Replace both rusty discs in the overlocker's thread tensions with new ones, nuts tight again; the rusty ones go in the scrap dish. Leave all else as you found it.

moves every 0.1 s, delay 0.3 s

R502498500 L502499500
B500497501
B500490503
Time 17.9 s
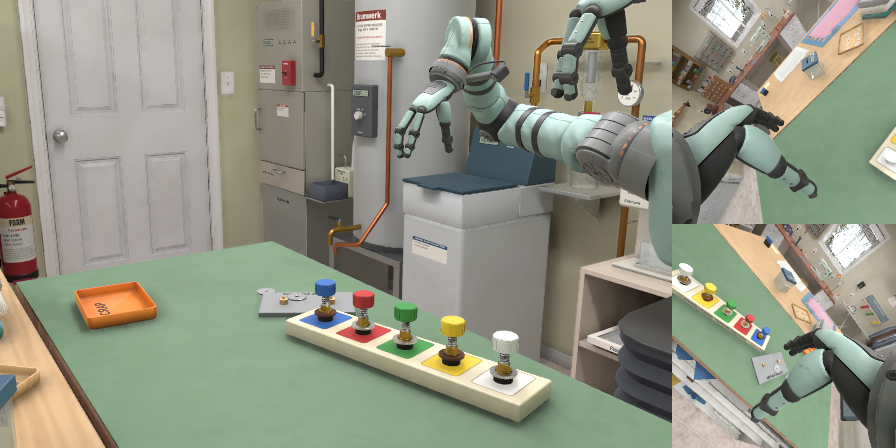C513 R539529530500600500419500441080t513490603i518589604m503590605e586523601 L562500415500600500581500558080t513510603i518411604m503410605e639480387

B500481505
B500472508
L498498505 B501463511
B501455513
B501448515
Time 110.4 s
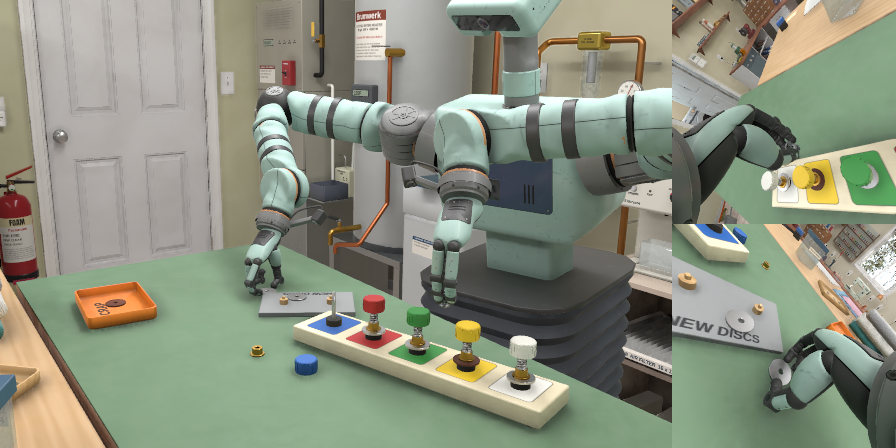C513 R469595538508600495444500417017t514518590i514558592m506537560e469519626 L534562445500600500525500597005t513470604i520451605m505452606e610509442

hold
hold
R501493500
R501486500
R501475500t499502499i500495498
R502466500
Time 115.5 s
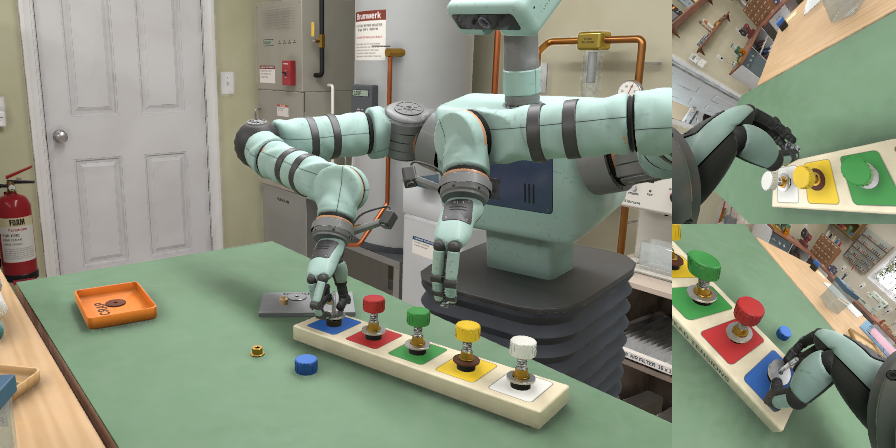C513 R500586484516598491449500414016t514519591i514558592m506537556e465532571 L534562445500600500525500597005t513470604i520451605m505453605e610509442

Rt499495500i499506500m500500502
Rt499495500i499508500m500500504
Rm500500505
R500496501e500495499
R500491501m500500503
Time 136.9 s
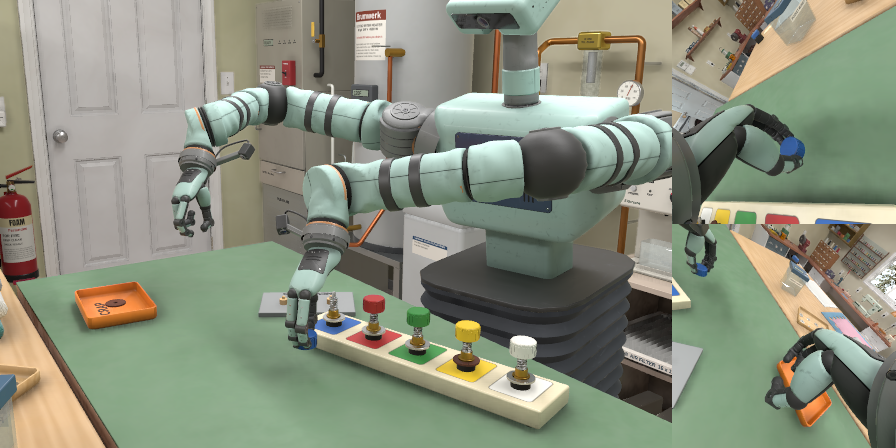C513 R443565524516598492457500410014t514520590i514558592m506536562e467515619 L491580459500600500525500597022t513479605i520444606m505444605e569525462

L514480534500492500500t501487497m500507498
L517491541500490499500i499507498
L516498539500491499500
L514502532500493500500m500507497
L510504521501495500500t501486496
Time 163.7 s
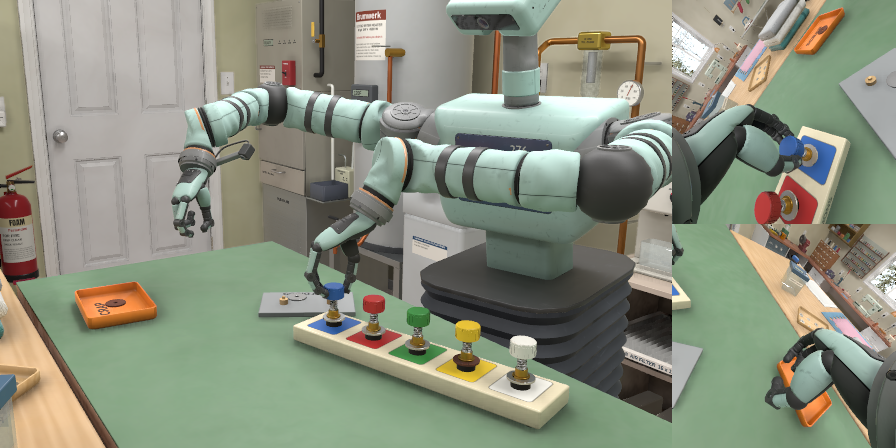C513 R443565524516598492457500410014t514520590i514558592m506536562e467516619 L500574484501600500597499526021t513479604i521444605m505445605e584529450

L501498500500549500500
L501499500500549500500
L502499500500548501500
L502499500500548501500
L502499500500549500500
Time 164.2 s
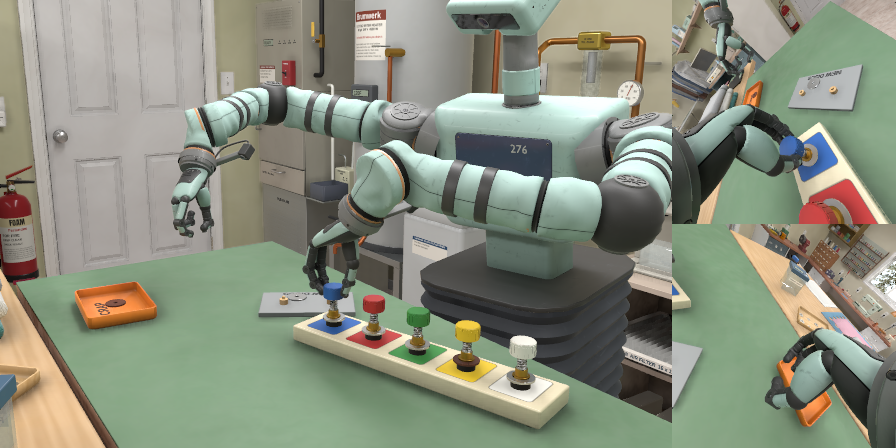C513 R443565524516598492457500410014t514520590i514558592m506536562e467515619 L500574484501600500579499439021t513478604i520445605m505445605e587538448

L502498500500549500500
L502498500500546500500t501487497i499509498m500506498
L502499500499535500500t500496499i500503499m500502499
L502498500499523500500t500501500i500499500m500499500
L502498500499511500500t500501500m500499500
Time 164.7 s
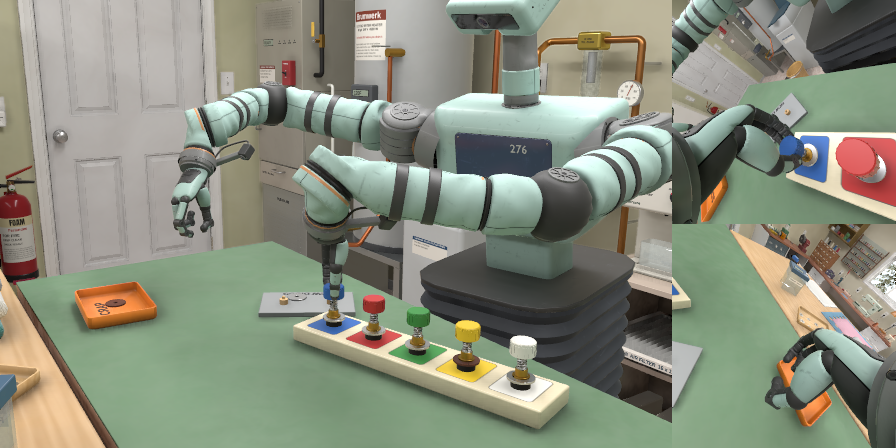C513 R443565524516598492457500410014t514520590i514558592m506536562e467515619 L500574484500600501500501400021t513478604i520444605m505445605e571538461

L502499500499500500500t500502500i499498500m500498500
L503499500499491500500t500502500i500498500m500498500
L503499500500483500500t499504500i500496500m500496500
L502498500500470500500e523518477
L502498500500458500500t500502500i500497500m500497500
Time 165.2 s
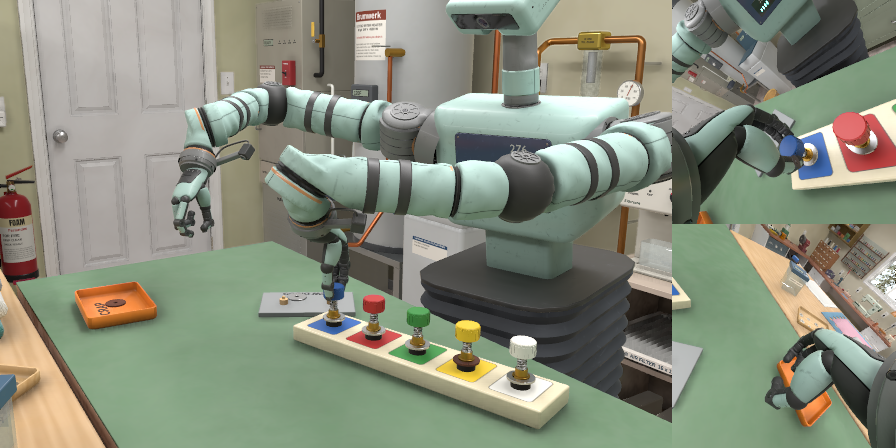C513 R443565524516598492457500410014t514520590i514558592m506536562e467515619 L500574484500600500474500403026t513481604i520442606m505443605e562534471

L502498499500453501500
L502498499500452501500
L502498500500452501500
L502499501501452501500
L502499501501453500500e519496488
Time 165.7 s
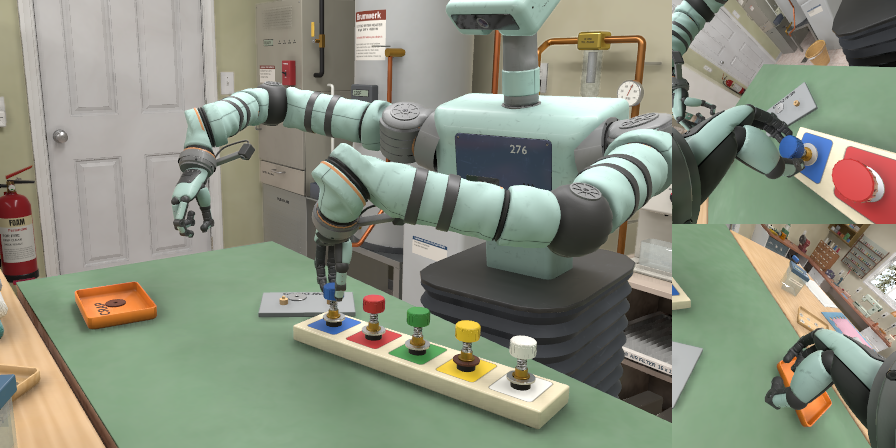C513 R443565524516598492457500410014t514520590i514558592m506536562e467516619 L500574484501600499541499409033t513484604i520438606m505439605e576542457

L501498500500453500500
L501498500500452500500
L501499500500452501500
L501498500500452501500
L501498501500452500500
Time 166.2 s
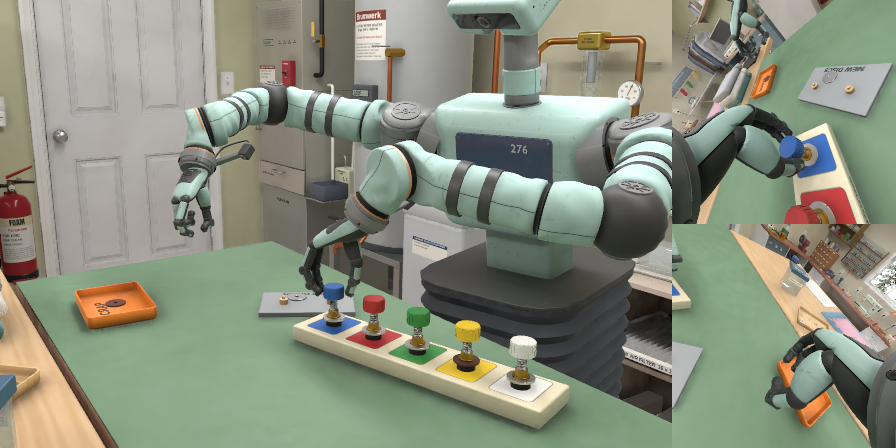C513 R443565524516598492457500410014t514520590i514558592m506536562e467515619 L500574484501600499597499476033t513484604i520438606m505438605e589540448

L501498500500452500500
L501498500500454500500t500497500i500504499m500503500
L501498500500464500500t500495500i500507499m500505500
L502498500499476500500i500506500
L502498500499488500500t499496500i500504500m500505500
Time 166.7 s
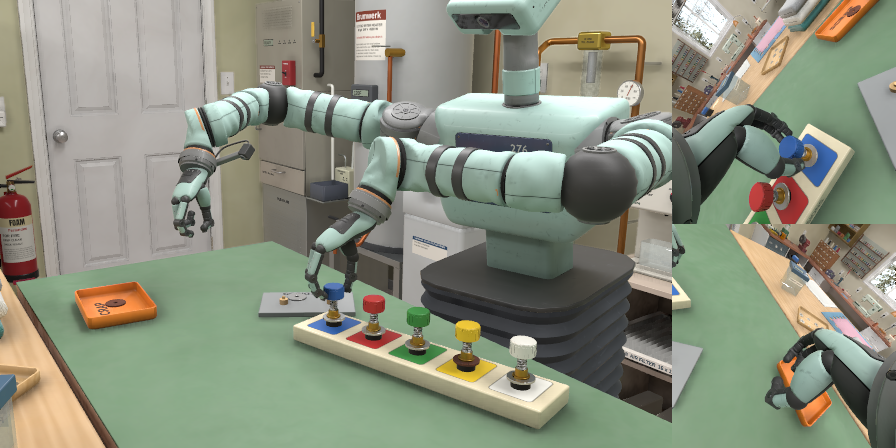C513 R443565524516598492457500410014t514520590i514558592m506536562e467516619 L500574484500600500579499561033t513484604i520438606m505438605e580530452

Lt500501500i499500500m500505500
Lt500496499i499502499m500503499
Lt501489498i499505499m500504498
L502499501500501500500t501486497i499506499m500505498
L502498500500507500500e504510496
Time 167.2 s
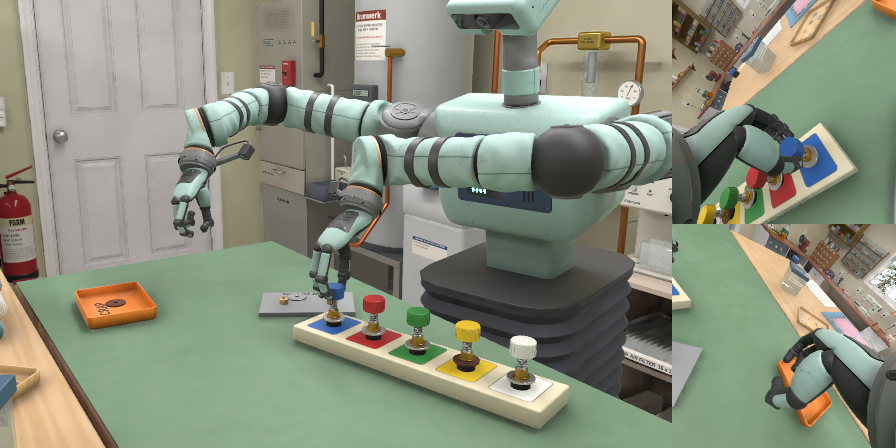C513 R443565524516598492457500410014t514520590i514558592m506536562e467515619 L500574484500600500557500582025t513481604i520443605m506444606e573524458

L502498500501516500500t501487497i499507498m499507498
L502499500501530500500
L502499500500542500500t501486496i499508498m499508497
L502499500500547500500t501484496i499508498m500508497
L502499500501548500500t500483495i499509498m500509497
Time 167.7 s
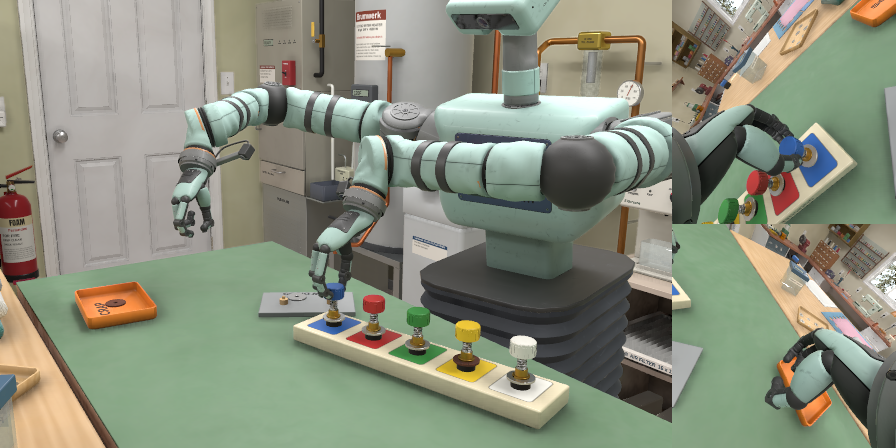C513 R443565524516598492457500410014t514520590i514558592m506536562e467516619 L500574484500600500566500575022t513478604i520444605m505444605e575527456

L502499500501548501500t500482494i499510497m500509496
L502499500500549501500
L501499500500549500500
L501499500501548500500
L501498500501548500500
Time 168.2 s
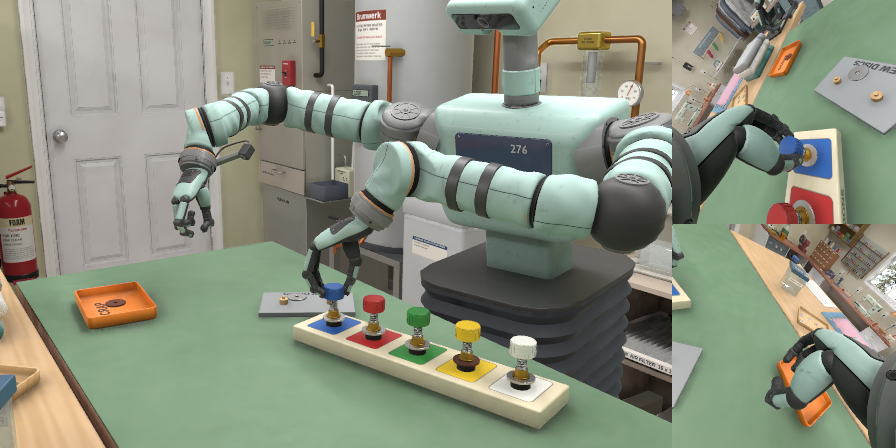C513 R443565524516598492457500410014t514520590i514558592m506536562e467516619 L500574484501600500599499490021t514477604i520444605m505444605e588538448

L501498500501548500500
L501498500501548500500t499483495
L502498500500549500500
L502498500500549500500
L501498500500546500500t499487497i499507498m500507498
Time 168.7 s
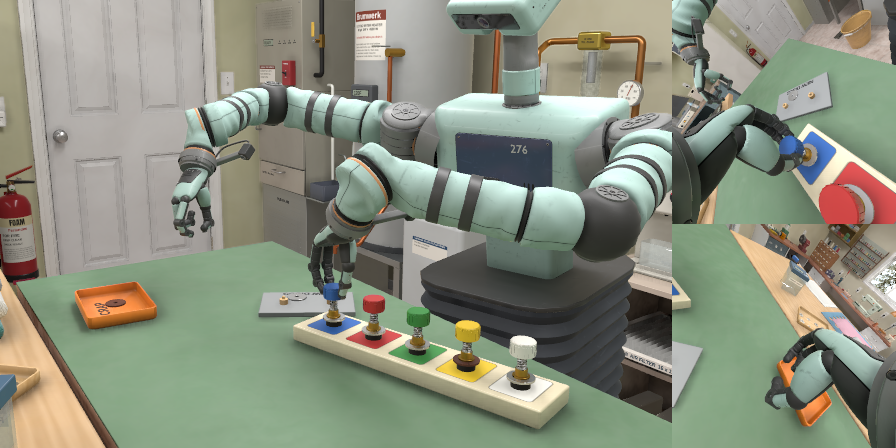C513 R443565524516598492457500410014t514520590i514558592m506536562e467516619 L500575484500600500553500415021t514477604i521444605m505444605e583542452

L501498500500536500500t500496499i500502499m500503499
L502498501499524500500t500501500i500499500m500499500
L502499501499511500500t500501500i500499500
L502498500499501500500t500502500i500498500m500498500
L502498500500492500500t500502500i500498500m500498500
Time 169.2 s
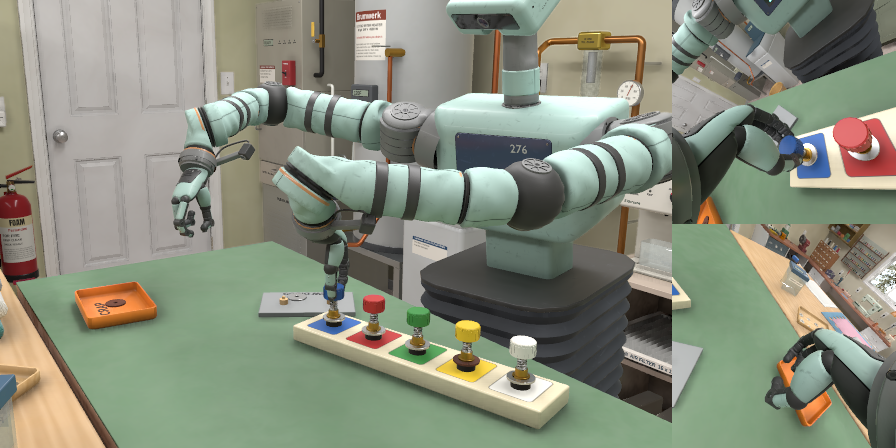C513 R443565524516598492457500410014t514520590i514558592m506536562e467516619 L500575484500600501477501403022t514478604i521443605m505443605e564536468

L502499500500483500500t500504500i500496500m500496500
L502499500500469499500i500497500
L502498500500458500500m500498500
L503498500500453500500t499501500i499499500
L503498500500452500500
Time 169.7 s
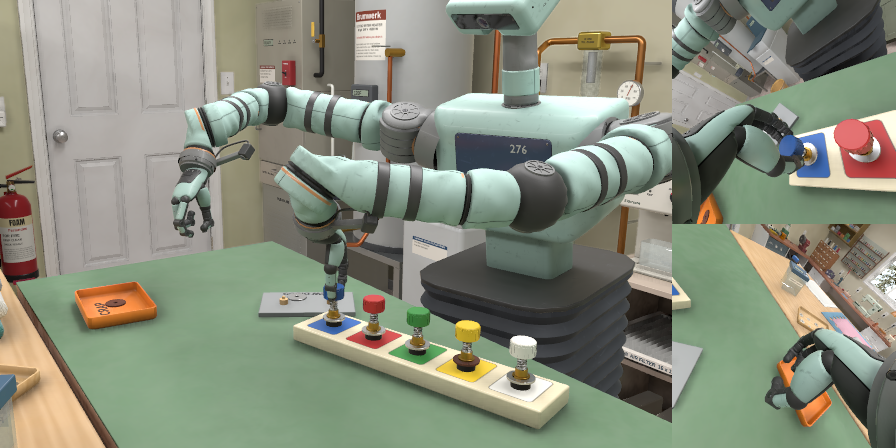C513 R443565524516598492457500410014t514520590i514558592m506536562e467516619 L500575484500600500490500400029t515482604i521439605m505439605e565537467

L502498501500452501500t498500500
L501498501501453501500
L501499501501453501500
L502499500500453500500e511490492
L502498500500452500500
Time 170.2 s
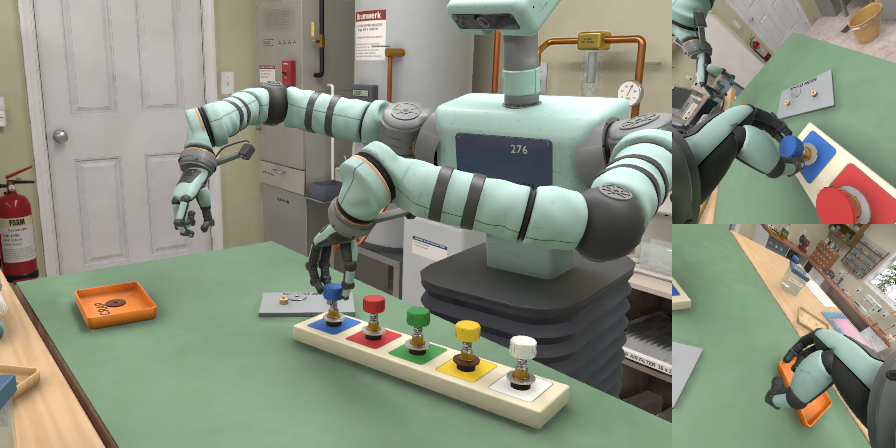C513 R443565524516598492457500410014t514520590i514558592m506536562e467516619 L500574484501600499571499430032t513483604i520438605m505438605e583542451

L501498500500452501500
L501498501500452501500
L501498501501452500500
L501498500500452500500
L501498500499454500500t500497500i500503500m500503500
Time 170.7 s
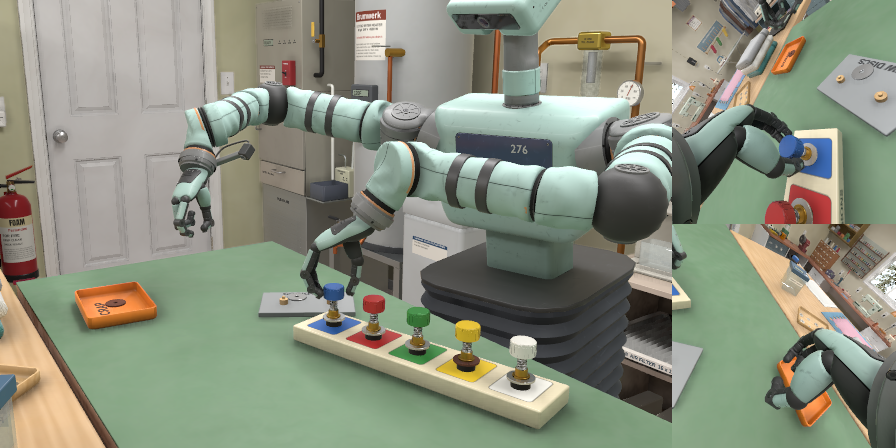C513 R443565524516598492457500410014t514520590i514558592m506536562e467516619 L500575484501600500599499512032t513483604i520438605m505438605e588535448

L501498500499464500500t500495500i500505500m500505500
L501498500500476500500i500505500m500505500
L502498500500488500500t500496500i500505500m500505500
Lt500501500i500505500m500505500
Lt501500500i500501500m500501500
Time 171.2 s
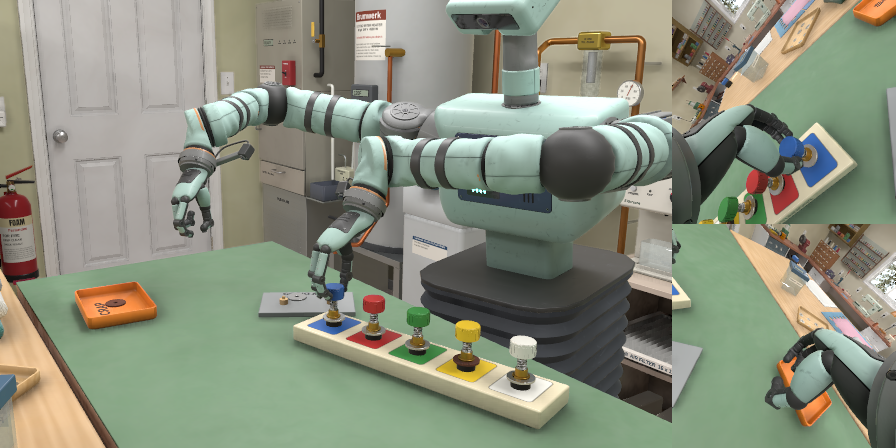C513 R443565524516598492457500410014t514520590i514558592m506536562e467516619 L500574484500600500562500578026t513480604i520441605m505441605e575524456

Lt501492498i499503499m500503498
L501499501500501500500t502483496i499506498m500506497
L502498501500507500500t503475492i498511497m500510496
L502498500500516500500t503473490i498512496m500512495
L501498500501530500500i498514496m500513495
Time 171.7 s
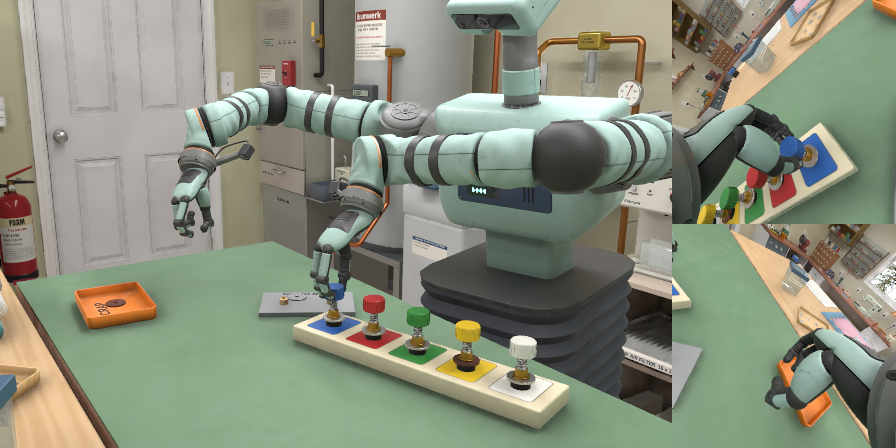C513 R443565524516598492457500410014t514520590i514558592m506536562e467516619 L500574484500600500557500582024t512481604i520444605m505444606e573522458

L501499500501542500500
L501499500500547500500
L501499500500548500500t504474490
L501499500500548500500
L502499501500548500500
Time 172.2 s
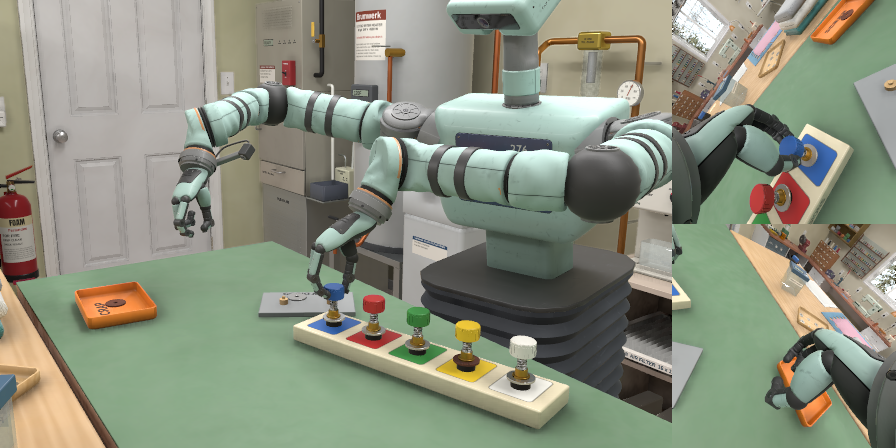C513 R443565524516598492457500410014t514520590i514558592m506536562e467516619 L500574484501600500590499543020t512477604i520444605m506444605e581529451

L502499501500548500500
L501499500501548500500
L502499500500549500500
L502498500500549501500
L502499501500548500500
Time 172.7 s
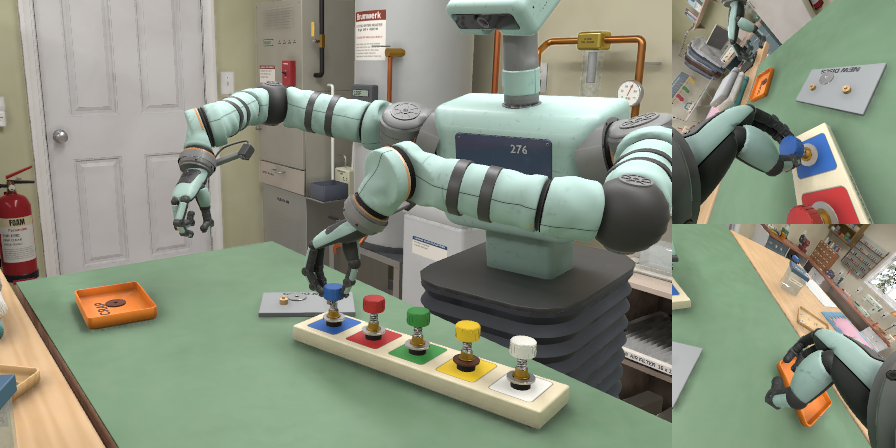C513 R443565524516598492457500410014t514520590i514558592m506536562e467516619 L500575484501600500589499455020t512478604i520445606m506445605e589538448

L502499501500548500500
L502499501500549501500
L502498501499547501500t504480494i499511497m499510496
L502498500499536500500t501493499i500504499m500504499
L502499500499523500500t500501500i500499500m500499500
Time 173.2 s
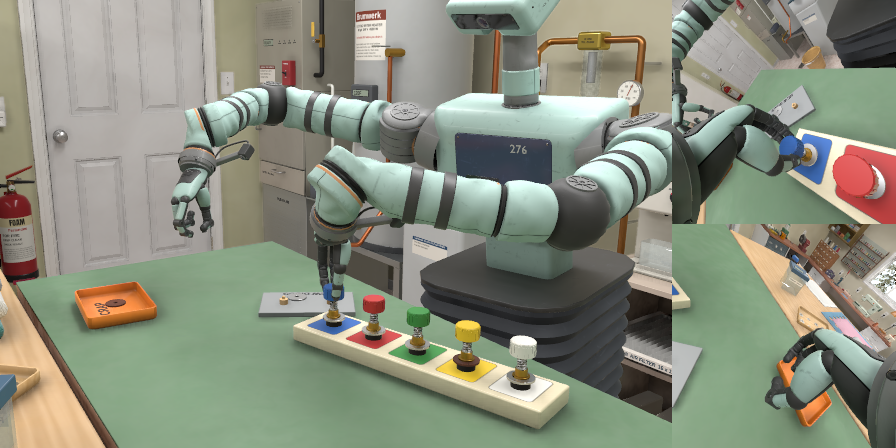C513 R443565524516598492457500410014t514520590i514558592m506536562e467515619 L500575484501600501518501402020t511477604i520444606m506444605e575540457

L503498500498510500500t499501500i499499500m500498500
L503499500499500500500t499501500i499498500m500498500
L502499500499491500500t499501500i500498500m500497500
L502498500499483500500t500505500i500494500m500494500
L502498500500470500500i500496500
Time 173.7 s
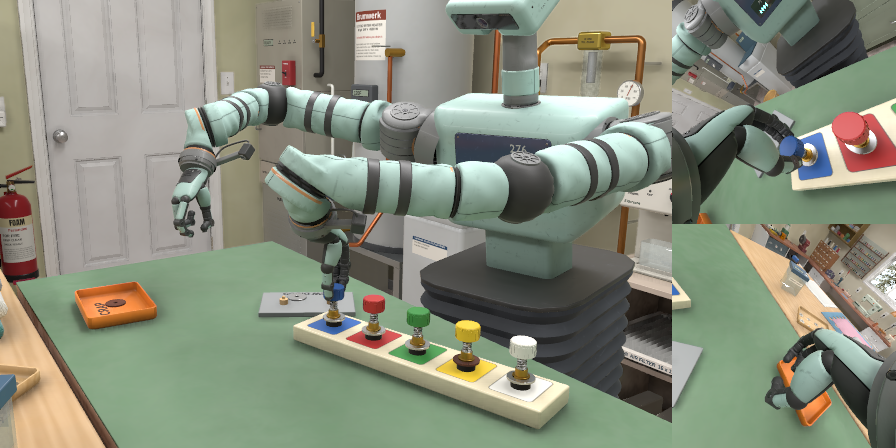C513 R443565524516598492457500410014t514520590i514558592m506536562e467515619 L500574484500600500471500404024t512480605i520443606m506443605e562534471

L502499500500458500500t501503500m500497500
L503499500500453500500
L502498500500452501500
L502498500500452501500
L502499501501452501500
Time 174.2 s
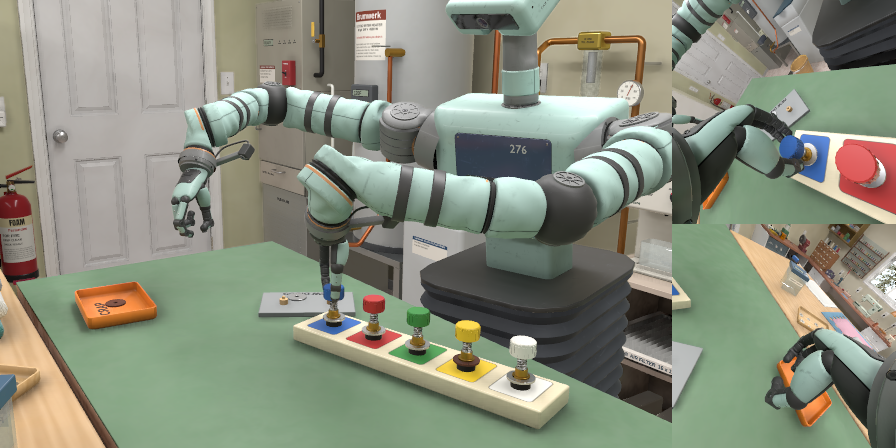C513 R443565524516598492457500410014t514520590i514558592m506536562e467516619 L500575484501600499515499401034t512484605i520438606m506437606e572539460

L501499501501453501500
L501498500500453500500m500501500
L502498500500452500500e502486497
L501498501500452501500
L501498500500452501500
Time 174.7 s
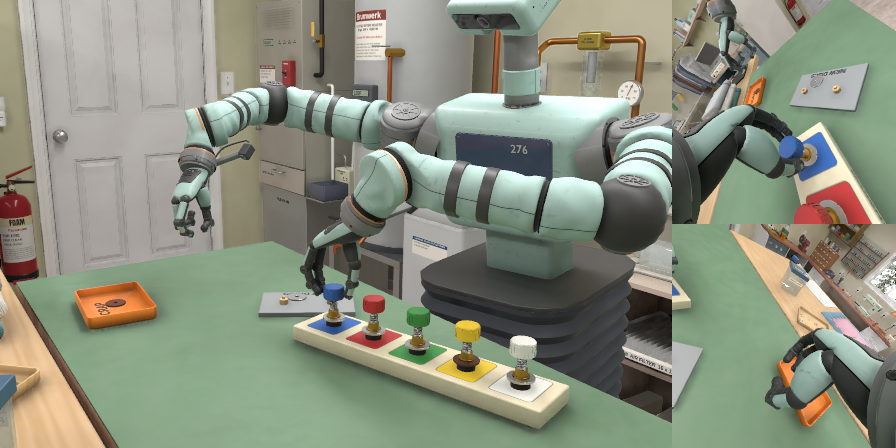C513 R443565524516598492457500410014t514520590i514558592m506536562e467516619 L500575484501600499591499459034t512484605i520438606m506437606e588538448

L501498500500452500500
L501498501500452500500
L501498500500454500500t500497500i500505500m500503500
L501498500500464500500t500495500i500507500m500506500
L501498500499476500500t500495500i500507500
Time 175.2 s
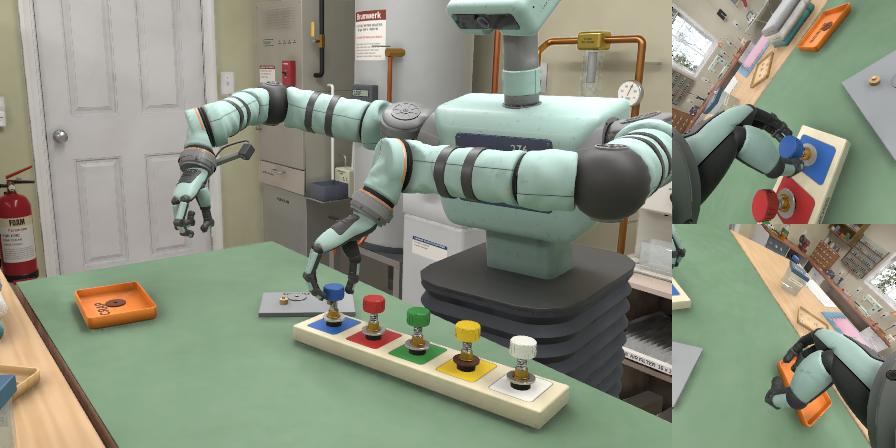C513 R443565524516598492457500410014t514520590i514558592m506536562e467516619 L500575484501600500588499547033t512484605i520438606m506438605e583529450

L502498500499488500500t500495500i500507500m500506500
Lt501500500i500503500m500501500
Lt501490498i499507498m499505498
Lt502480494i498511496m499510496
L502499500500501500500t503473490i497514494m499513494
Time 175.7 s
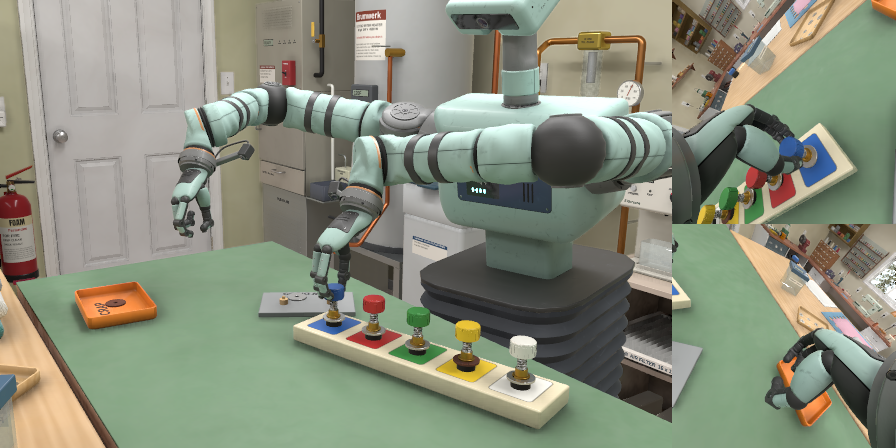C513 R443565524516598492457500410014t514520590i514558592m506536562e467516619 L500574484500600500557500582024t512480605i521444606m506443606e573520458

L502498500500507500500
L502498500500516500500t502473490i498515495m499514494
L502498500501530500500
L502498500501542500500t501474490
L502498500500547500500
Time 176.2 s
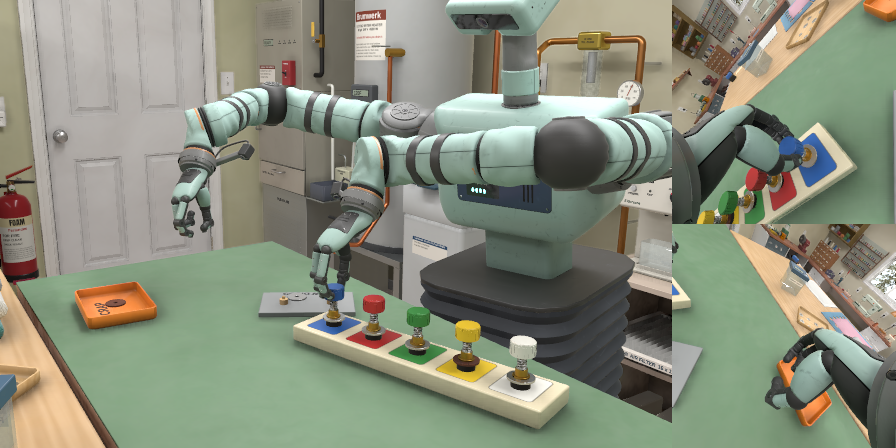C513 R443565524516598492457500410014t514520590i514558592m506536562e467516619 L500575484500600500563500578020t514478604i520445605m505445605e573521457

L502498500500548500500
L502499500501549501500
L502499500501549501500
L502498499501548501500
L502498499501548500500
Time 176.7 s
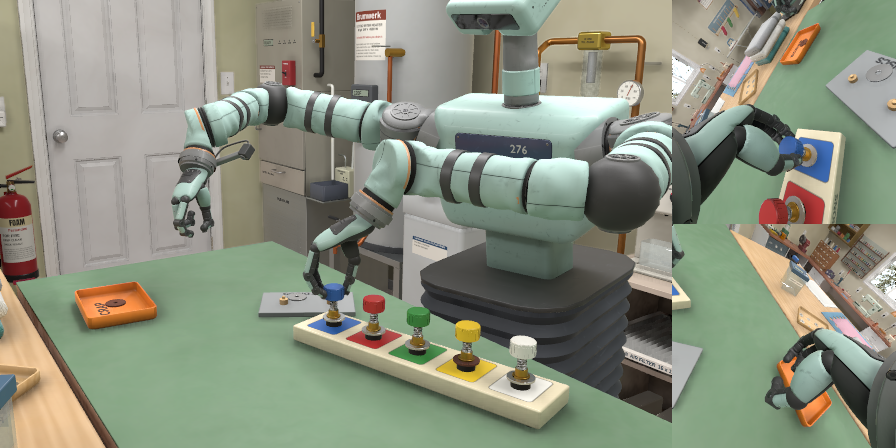C513 R443565524516598492457500410014t514520590i514558592m506536562e467516619 L500575484501600500600499509020t514478604i521446606m504445605e586532449

L501498499500549500500
L501498499500549500500
L501498500501548500500
L501499500501549500500
L501498500500549500500t500475490
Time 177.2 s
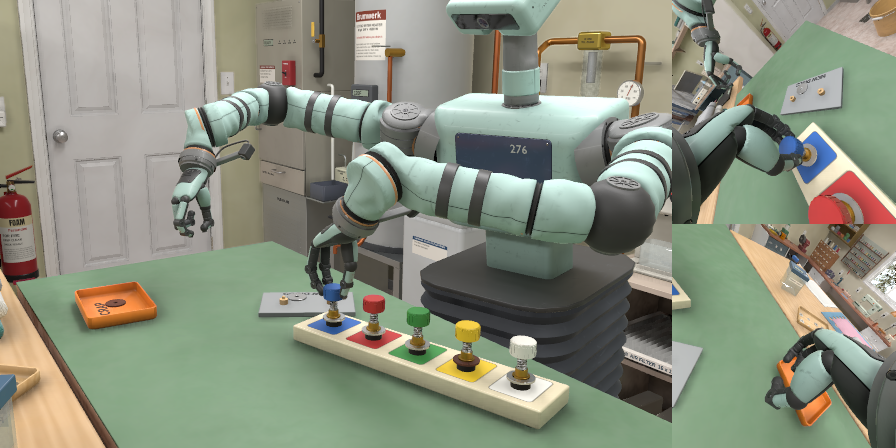C513 R443565524516598492457500410014t514520590i514558592m506536562e467516619 L500575484501600499574499432020t514478604i521446606m504445605e586539450

L501498500500546500500t499480493i497512496m500510496
L501498500500536500500t500493499i499504499m500504499
L501498500500524501500t500501500i500499500m500499500
Lt500501500m500499500
L502499500499501500500t499502500i500499500m500498500
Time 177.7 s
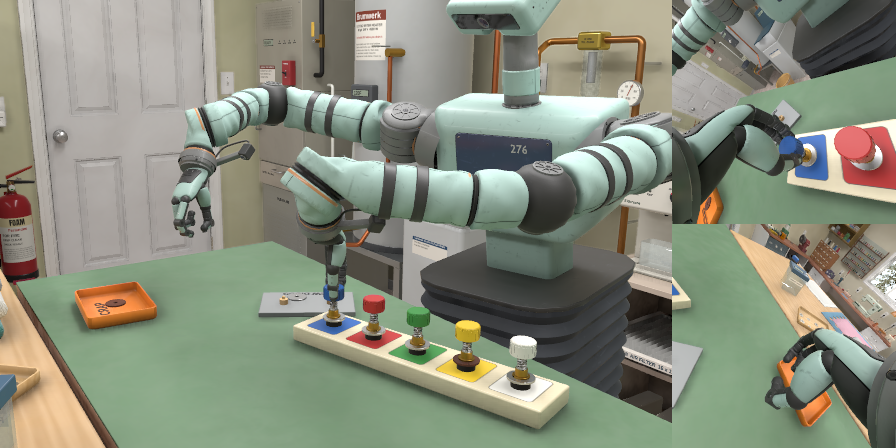C513 R443565524516598492457500410014t514520590i514558592m506536562e467516619 L500575484501600501486501401020t514478604i521445606m504444605e567536464

L502499500499492500500t499502500i500499500m500498500
L502499500500483500500t499505500i500494500m500495500e512511487
L503499500500469500500t499504500i499493499m500495500
L502498500500456500500t499503500i499495499m501497500
L502498500500450500500t499501500i499499500e536518470
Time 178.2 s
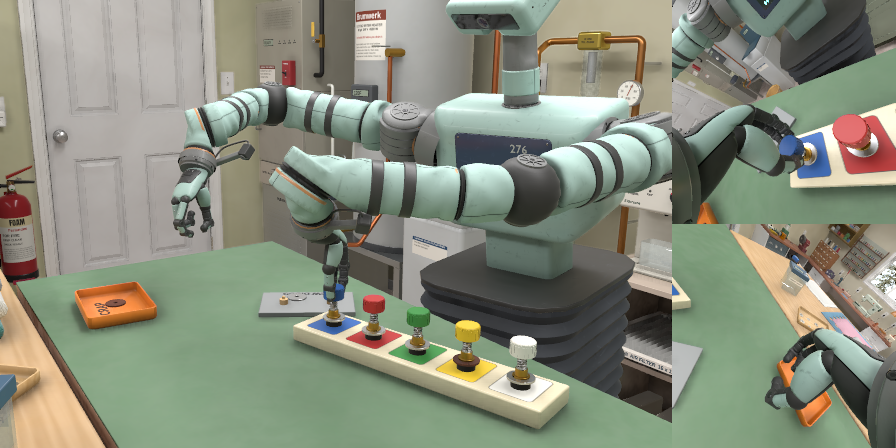C513 R443565524516598492457500410014t514520590i514558592m506536562e467516619 L500575484500600500480500402026t514481604i521442606m504441606e563535469

L502498500500449500500t499500500
L502498501501449501500i500501500
L502498501501449501500
L502498501500450500500
L501498501500450500500e507489494
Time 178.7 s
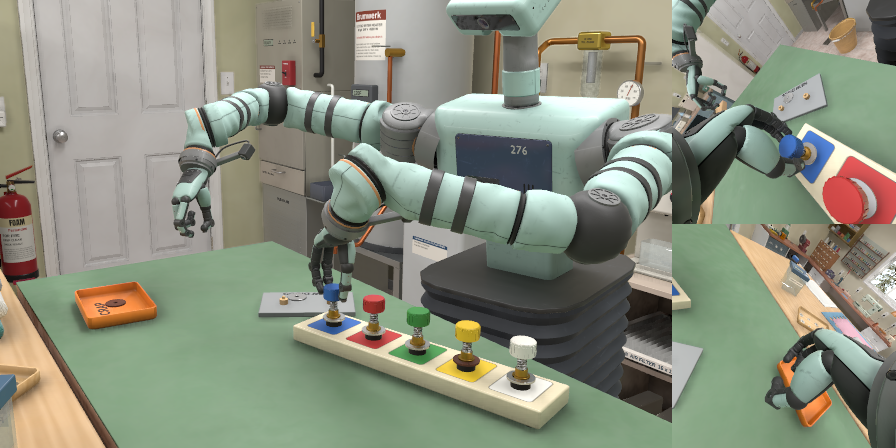C513 R443565524516598492457500410014t514520590i514558592m506536562e467516619 L500575484501600499561499421034t513484604i520437606m505437606e581543454

L501499500500450501500
L501499500500449501500
L501498500501449500500
L501498500500449500500
L501498500499449500500
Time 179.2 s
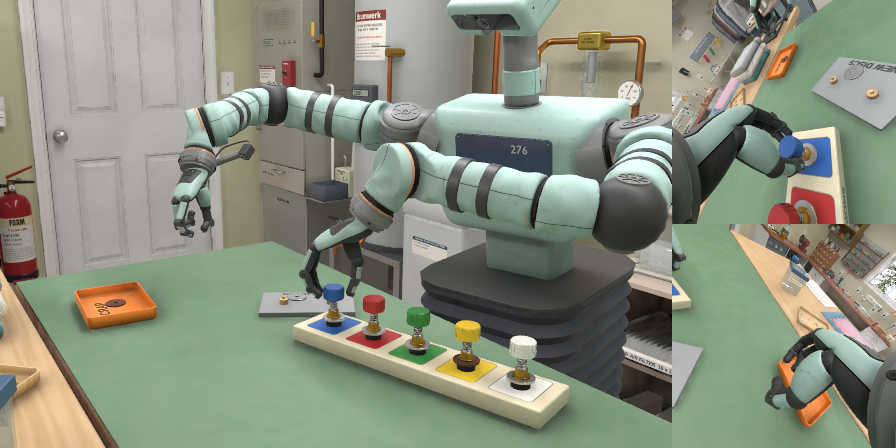C513 R443565524516598492457500410014t514520590i514558592m506536562e467516619 L500575484501600500600499505033t513484604i520438605m505437606e588538448

L501498500499449500500
L501498500500449500500e466466532
L501498500500451500500t500497500i500503500m500503500
L502497500499462499500t500495500i500505500m500506500
L502497500499475499500i500505500
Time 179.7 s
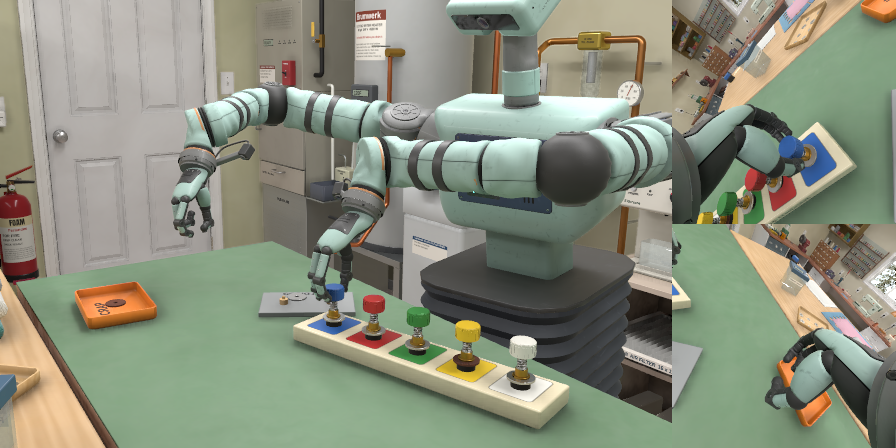C513 R443565524516598492457500410014t514520590i514558592m506536562e467516619 L500575484500600501554499584033t513484604i520438605m505437606e574526457

L502498500500488500500t500496500i500505500m500506500
Lt500501500i500505500m500501500
L502498500500500500500t500499500i499501500m500502499
Lt501489497i499504498m500506497
L501499501500501500500t502479494i498508497m499510496
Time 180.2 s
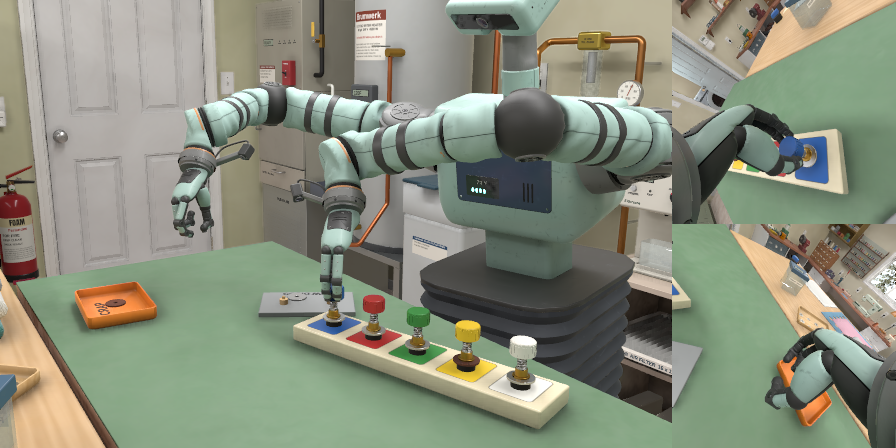C513 R443565524516598492457500410014t514520590i514558592m506536562e467516619 L500575484500600500505500600025t513480605i521443606m506443606e564514469

L501499501500505500500t501482495i499507498m499508497
L502498501500511500500t502481495i499508498m499509497
L502498500500518500500i499509498
L502499500500524500500
L502499500500526500500t500482494
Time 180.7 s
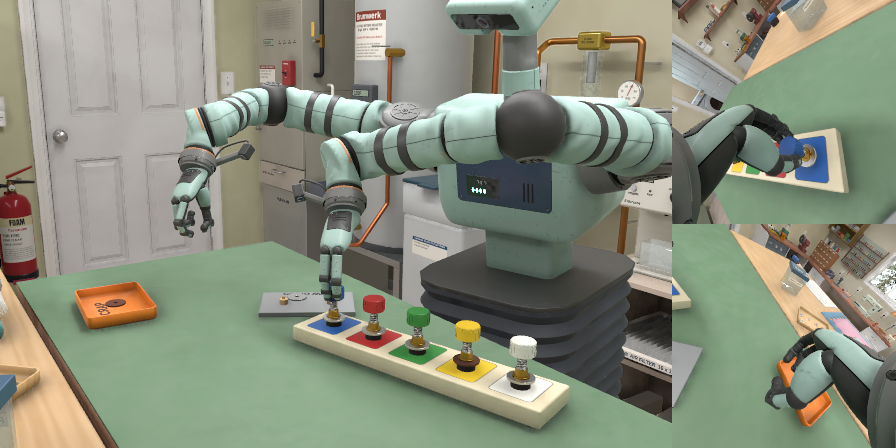C513 R443565524516598492457500410014t514520590i514558592m506536562e467516619 L500575484500600500511500599022t513478604i520444605m505444605e564514469

L502499500500526500500t500481494i499510497m500510496e516523481
L501499500501526501500t499482494
L501499500501526501500t499479493i498511497m500511496
L502499500500526500500t500477491i498512496m500512495
L502499500500526500500t499479493i498510497m500510496
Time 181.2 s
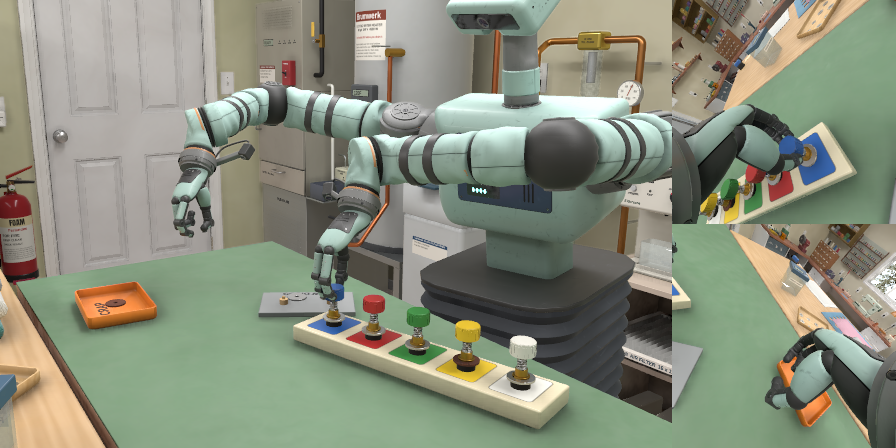C513 R443565524516598492457500410014t514520590i514558592m506536562e467516619 L500575484500600500554500584021t514478604i520444605m504444605e571522460

L501499500500526500500t498482494i499509497m501509497
L502499500500527500500t499479493i499510497m500510496
L502499500500526500500t499476491i499511496m500511495
L501499500500526500500t499475490i498512496m500512495
L501499500501526500500
